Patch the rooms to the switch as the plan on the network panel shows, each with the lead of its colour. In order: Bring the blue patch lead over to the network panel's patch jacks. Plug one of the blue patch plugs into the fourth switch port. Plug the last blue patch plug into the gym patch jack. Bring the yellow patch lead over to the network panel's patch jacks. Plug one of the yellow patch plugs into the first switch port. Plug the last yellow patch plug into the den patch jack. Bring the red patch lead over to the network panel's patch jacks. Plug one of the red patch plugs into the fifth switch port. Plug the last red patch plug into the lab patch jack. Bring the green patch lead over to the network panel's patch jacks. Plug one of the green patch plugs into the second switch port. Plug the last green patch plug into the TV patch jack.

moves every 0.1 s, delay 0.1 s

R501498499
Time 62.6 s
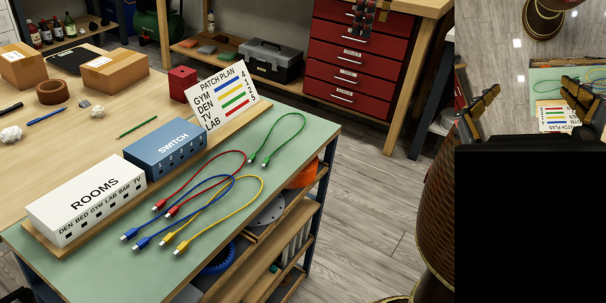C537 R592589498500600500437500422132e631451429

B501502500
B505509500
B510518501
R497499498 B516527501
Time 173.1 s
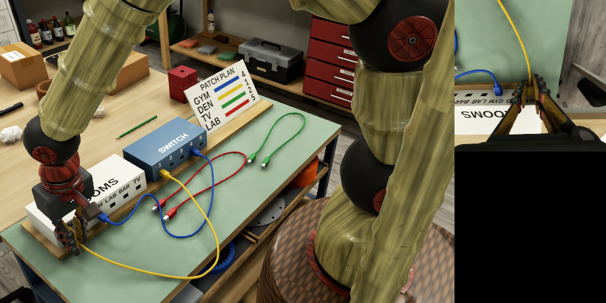C537 R423657383488599510439501421013e500510368

hold
hold
hold
R502499500
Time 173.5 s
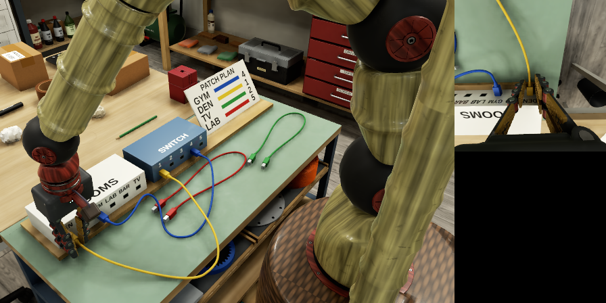C537 R423657382488599510439501421022e500510368

hold
hold
R502491500
R502482500499500499500
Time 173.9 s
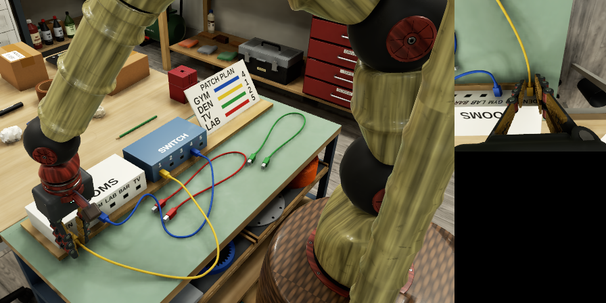C537 R423657382488599510439501421022e500510368

R503468499498500498500
R505460500497500496500
R511461506496500496500
R518469515497501496503
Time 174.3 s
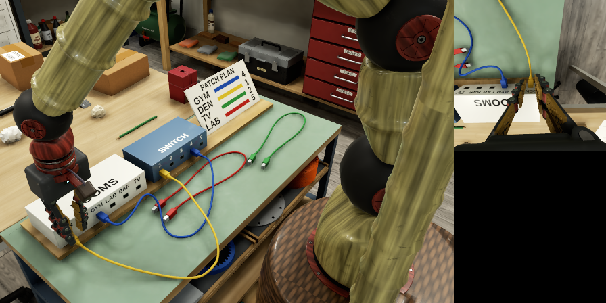C537 R424644382491599507439500421022e505505367

R529483527498501497500
R535494536
R541501541499500499500
R542501542499500498500
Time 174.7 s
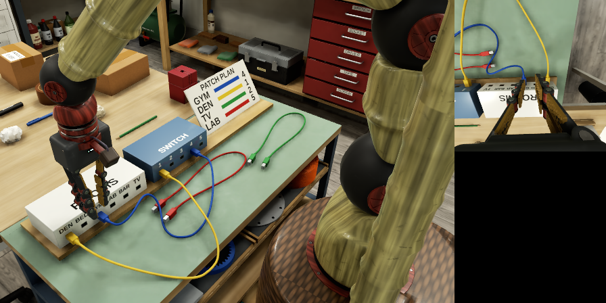C537 R436639394494600504438500421025e514500371

R542500542
R542501542500501498500
R542501542
R543501543
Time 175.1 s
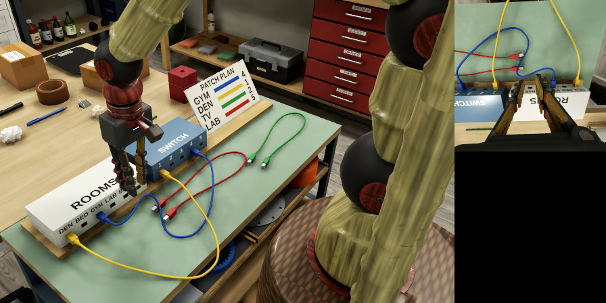C537 R452640411496600503438499422025e522498377

R543501543500501499500
R543501543500501498500
R542501543
R542501543500500498500
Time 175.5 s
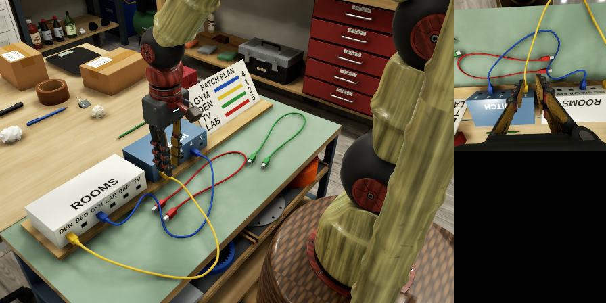C537 R469641429496600502437499422025e529497382

R543501542
R542501543500501498500
R541503541
R539505539
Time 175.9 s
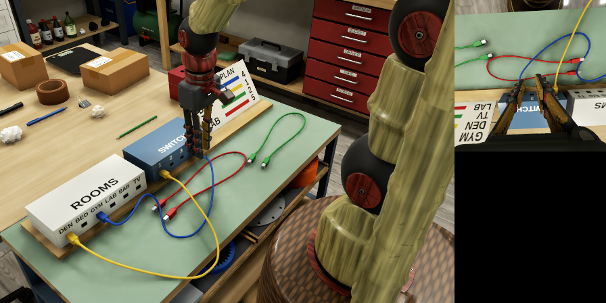C537 R487642448498600500437499423025e534498391

R536508536501500498500
R534510534500500498500
R532512532
R529511530
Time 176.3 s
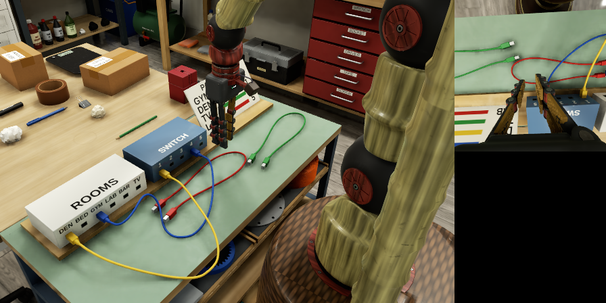C537 R499646461499600499437499423025e536500398

R522508522
R515505514501501499500
R507502506
R502499502501500499500
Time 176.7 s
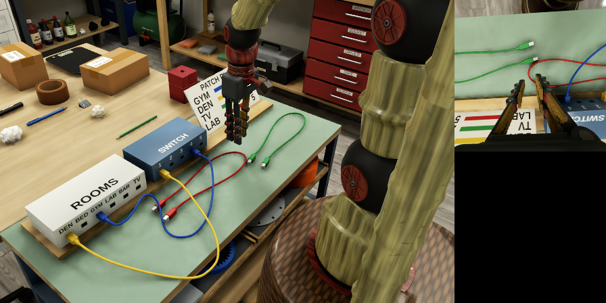C537 R507649469499600499436499423025e538503405

hold
hold
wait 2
R500499498
R499499498
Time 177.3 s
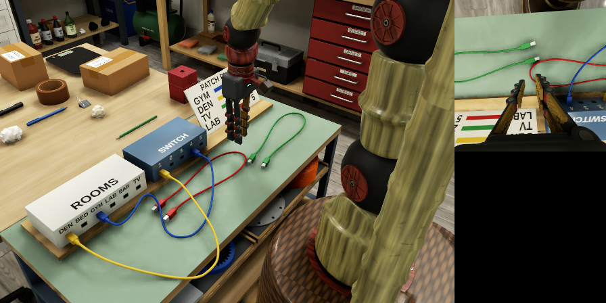C537 R508649469500600500436500423025e538503406

hold
hold
hold
R501503498
R503510498
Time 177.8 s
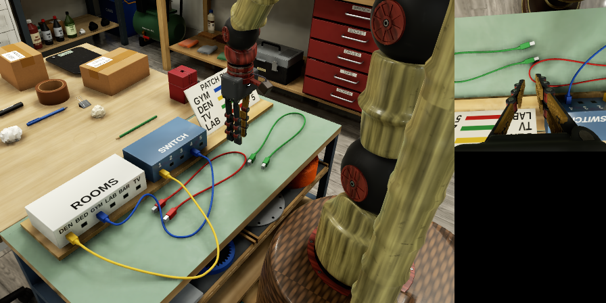C537 R507649469500600500436500423025e537503406

R505519496
R506523496
R505523496
R503518498
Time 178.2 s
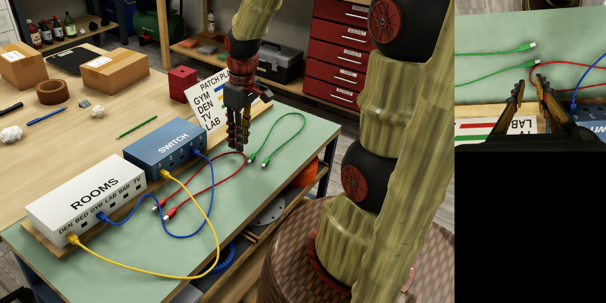C537 R509658468500600500436500423025e536507410

R502511498
R501505499
hold
hold
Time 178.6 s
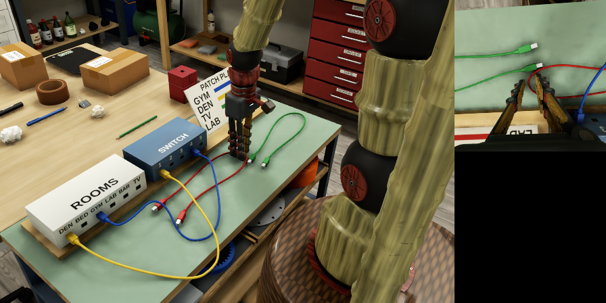C537 R509662468500600500436500423025e536509412

R500500499500500500475
hold
hold
hold
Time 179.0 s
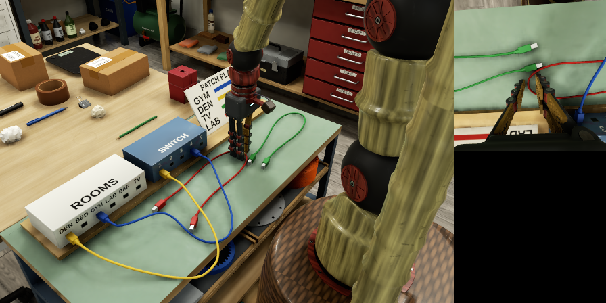C537 R509662468500600500436500423025e535509412

hold
hold
hold
hold
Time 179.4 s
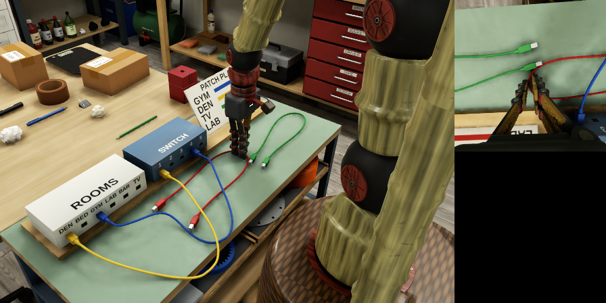C537 R509663468500600500436500423006e535509412

hold
hold
hold
hold
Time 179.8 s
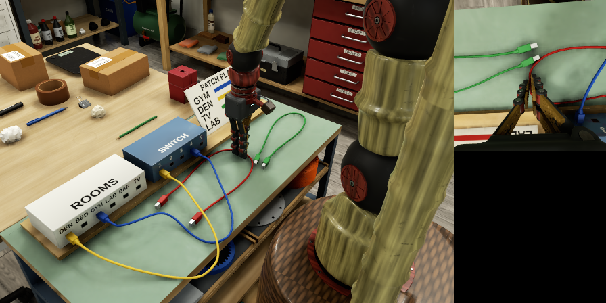C537 R509663468500600500436500423003e535509412

hold
hold
R502489501
R505478504
R508463508
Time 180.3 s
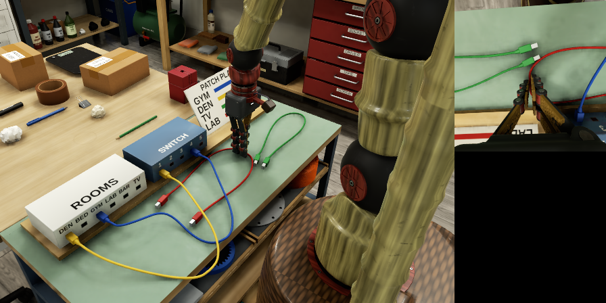C537 R510660469500600500436500423003e536508412

R511452511
R512444514
R512441514
R512440513
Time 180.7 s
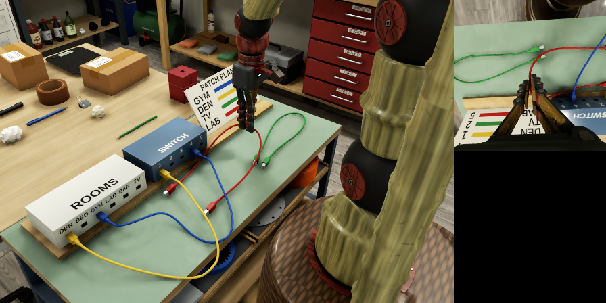C537 R514641473499600500436500423003e542501404

R511440512
R509441509
R505442506
R500444499
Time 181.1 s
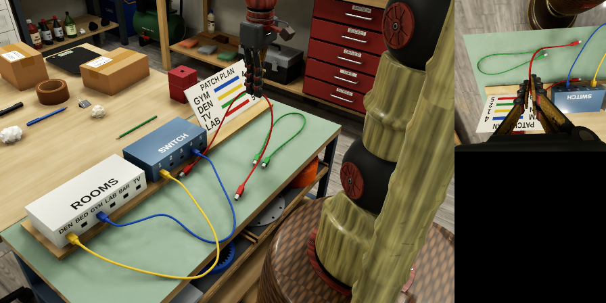C537 R518615478499600500436500423003e548492393

R495448493
R489453486
R484460481
R479470475
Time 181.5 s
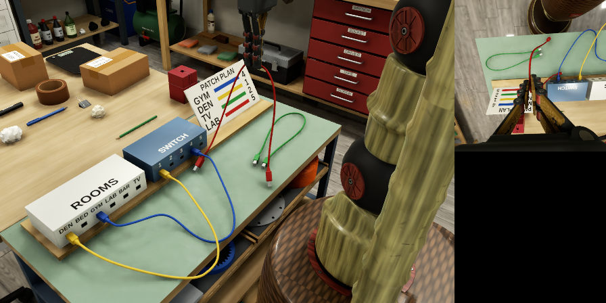C537 R514596474500600500436500423003e550488383

R476478471
R476480471
R479478474
R486469482
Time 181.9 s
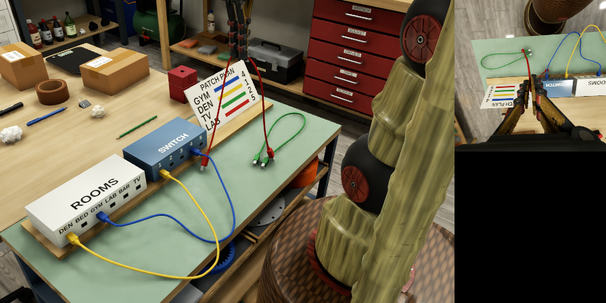C537 R506588464500600501436501423003e551486376

R492460489
R495458494500498500500
R496462494500495500500
R494465492499491500500
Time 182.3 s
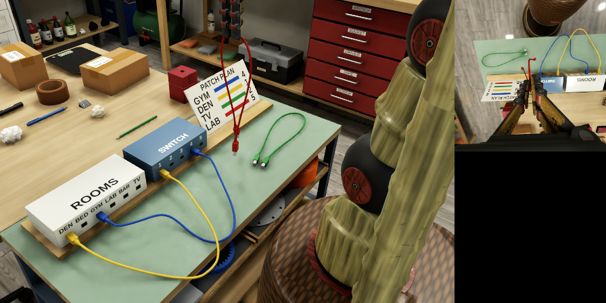C537 R502572459500600501439501421003e553484370

R491467489499488500500
R486478487500484500500
R481489485500482500500
R475496484500481500500
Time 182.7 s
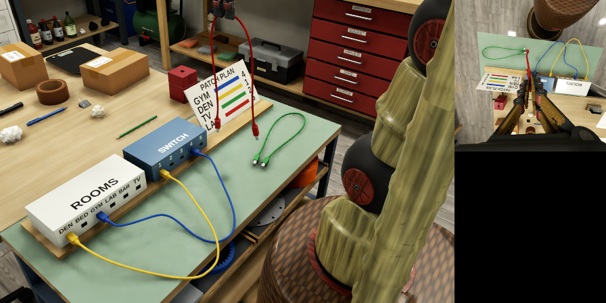C537 R498563455500600501454501411003e554484368

R470498484499479500500
R465499484499477500500
R460499484499476501500
R455498484500477501500
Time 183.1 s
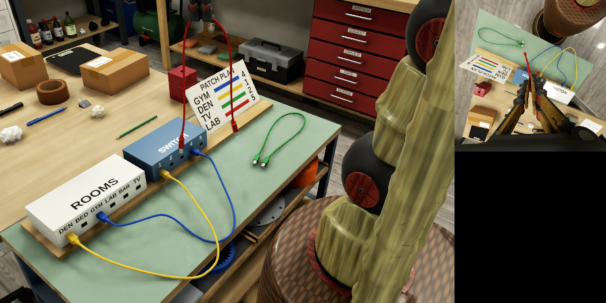C537 R482563448501600500487500401003e550484370

R451499485500477501500
R448499488500479501500
R446499491500481501500
R444499494500483502500
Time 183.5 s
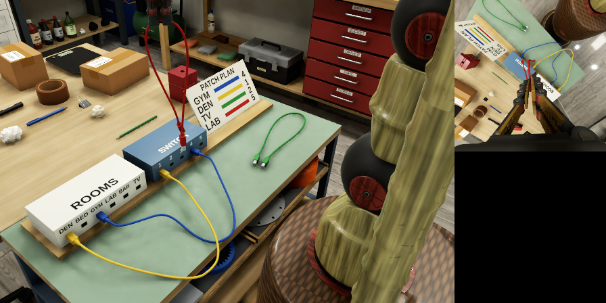C537 R464563443501600500514500401003e543485374

R444499494500484502500
R444499494500485501500
R444498494500485501500
R446499495500485501500
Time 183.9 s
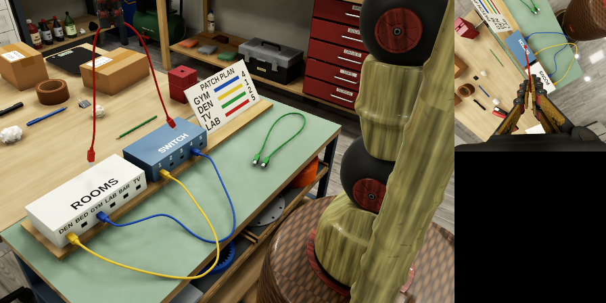C537 R440562440501600501536500407003e529489381

R449499496500485502500
R454499496500486502500
R459499496500488501500
R465498497500490501500
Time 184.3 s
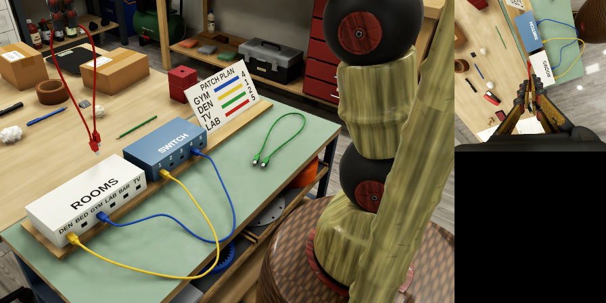C537 R419563438500600501555500416003e513495386

R470498498500491501500
R477498498500493501500
R482500498500495501500
R488505498500496501500
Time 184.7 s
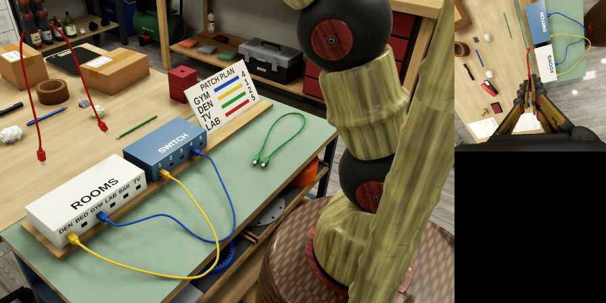C537 R405563436500600501565500424003e500503390

R492509499500497501500
R497507500
hold
hold
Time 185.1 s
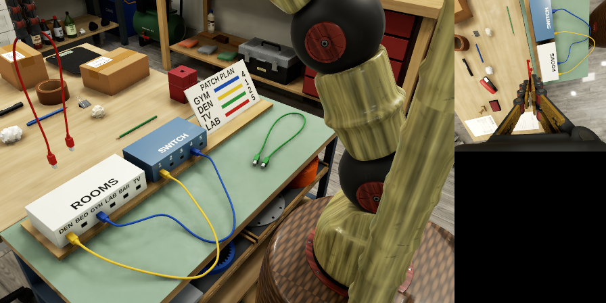C537 R403566436499600501567501426003e498504390

hold
R502499500
hold
R503499501
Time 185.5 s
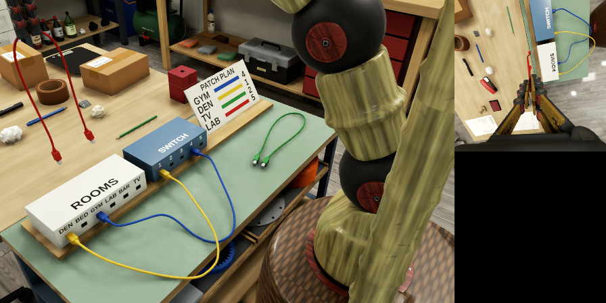C537 R403566436499600501567501426003e498504390

hold
hold
hold
R502499500
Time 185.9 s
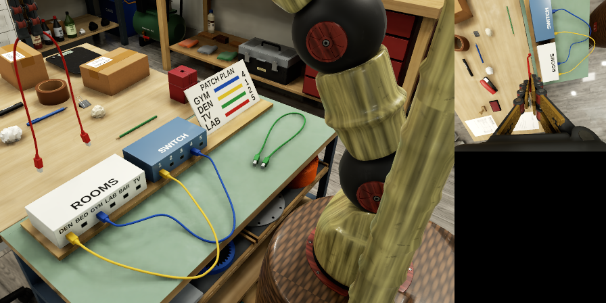C537 R403566436499600501567501426003e498504390

hold
hold
hold
hold
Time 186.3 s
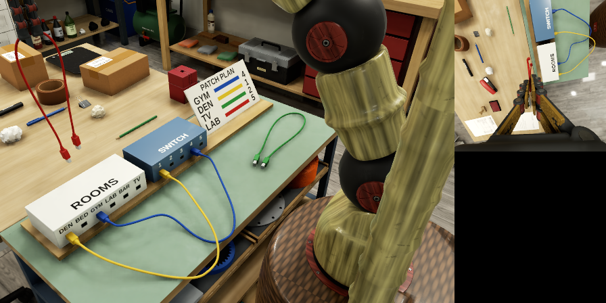C537 R403566436499600501567501426003e498504390

R502503500
R501511501
R500522501
R500530502
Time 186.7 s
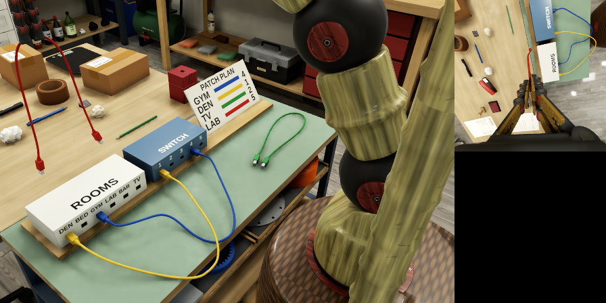C537 R403570436499600501567501426003e498504390

R502534500
R506532497
R516524488
R527515479
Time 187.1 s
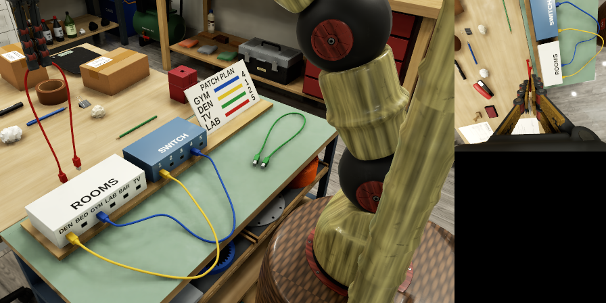C537 R405585435500600500567501426003e500504389

R536506472
R541504469
R542507467
R542512466499500498500
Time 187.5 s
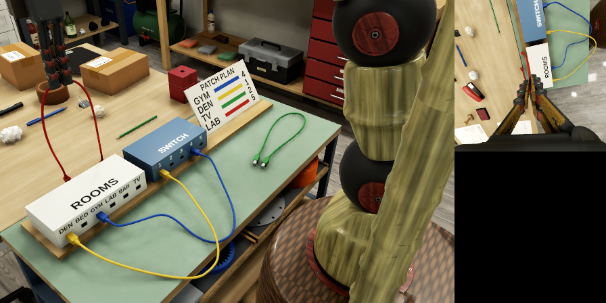C537 R418588424498600501567502426003e511497382

R542517466
R542521467
R541526468
R539530469
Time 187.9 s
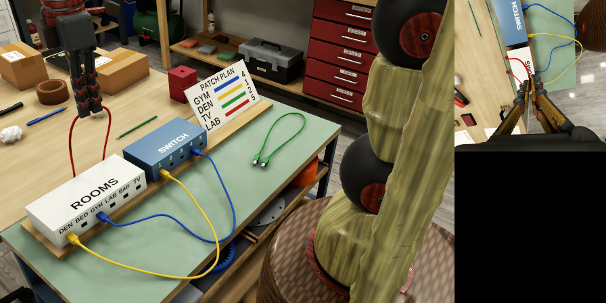C537 R435596411500600501567501426003e525491374

R536536472
R533540474
R529542477
R525543480
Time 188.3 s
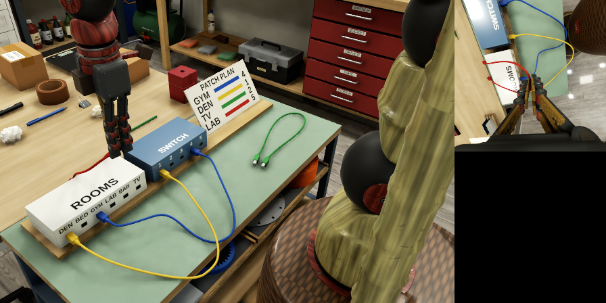C537 R449612399500600501567501426003e534490369

R521544484
R517544488
R513541491
R510537493
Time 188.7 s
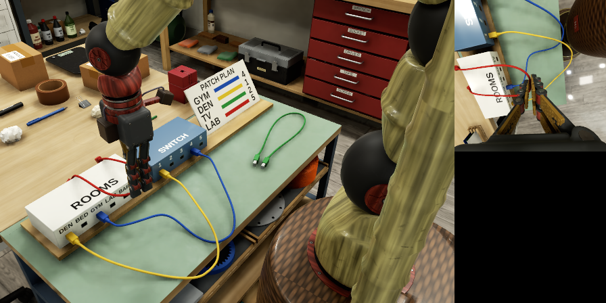C537 R457631393500600501567500426003e533492369

R507532495
R505527497
R504519499
R503512500
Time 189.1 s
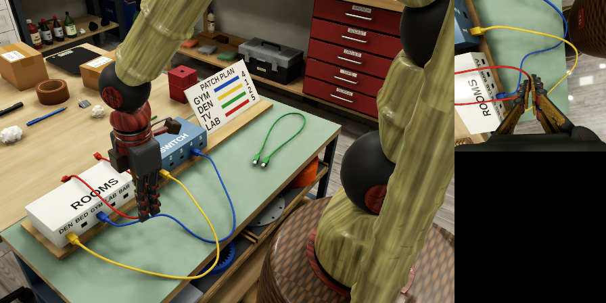C537 R459645391500600500567500426003e525497371

R502504500
hold
hold
hold
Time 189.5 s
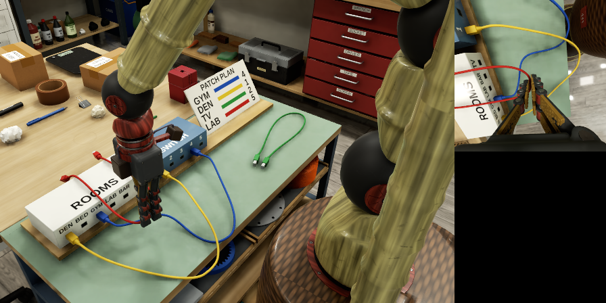C537 R460647391500600501567500425003e524497371

R501499500
hold
hold
hold
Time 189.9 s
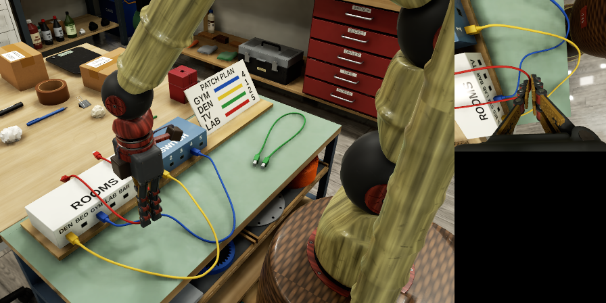C537 R459647391500600500567500426003e524498371

R501498500500500500518
hold
hold
hold
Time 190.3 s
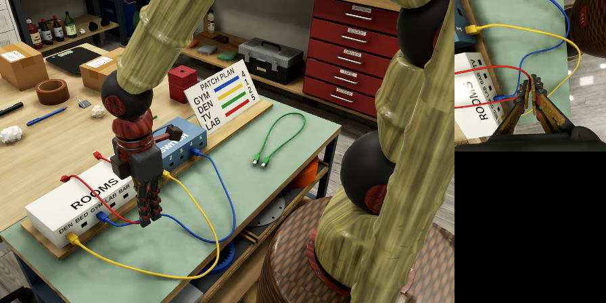C537 R459647391500600501567500426005e524498371

hold
hold
hold
hold
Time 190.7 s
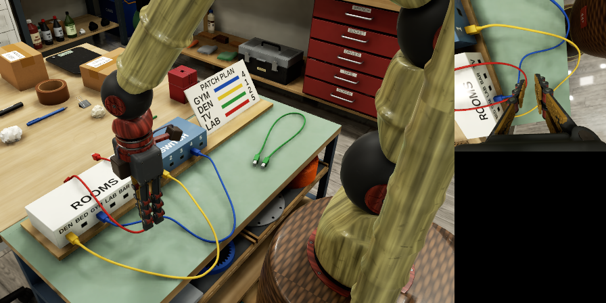C537 R459647391500600501567500426022e524498371

hold
hold
R501498500
hold
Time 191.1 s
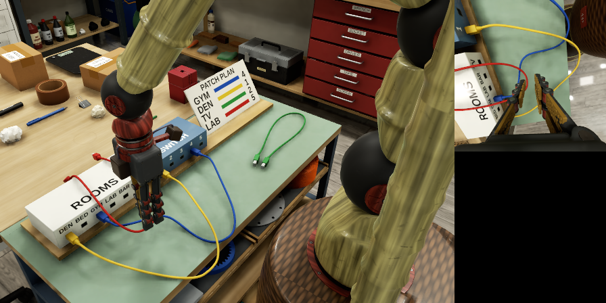C537 R459647391500600500567500426022e524498371

hold
hold
R501497500
R502492500
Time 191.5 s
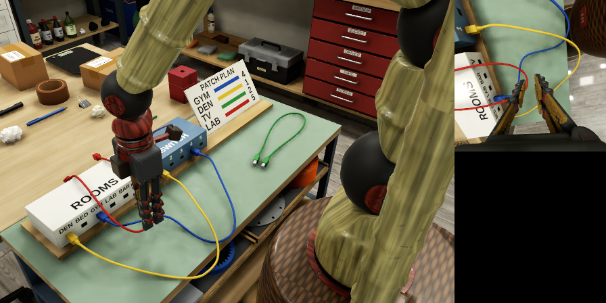C537 R459646391500600500567500426022e524497371

R502485501500501500524
R498479507500506500500
R492477515501512499540
R482483527502521497540
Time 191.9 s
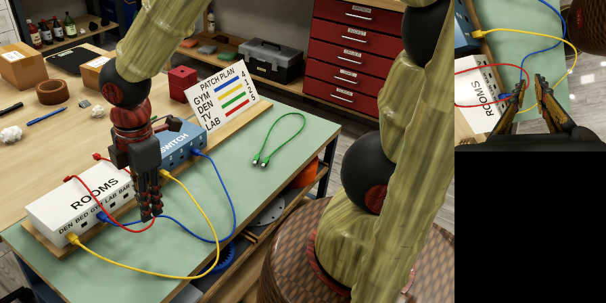C537 R459640393500600501563500422022e527496371

R474491537502528496540
R470497544502532495540
R469499545502533495539
R470499545502534495500
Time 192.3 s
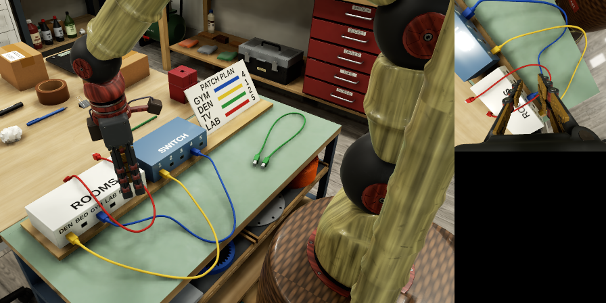C537 R447637408508600501528499404040e518499377

R470498544501534495500
R470498544500533495500
R470499544500533495500
R471501543500532496500
